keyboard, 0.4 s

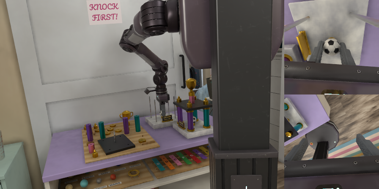R 495 124 1096, 0 100 0, 99 0 -12, 110. L 88 396 1292, 0 100 0, -13 0 99, 36. Base. Camera 459, -2 21 98, 100 9 0

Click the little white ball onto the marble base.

R> s1 L> r1 s1 z12
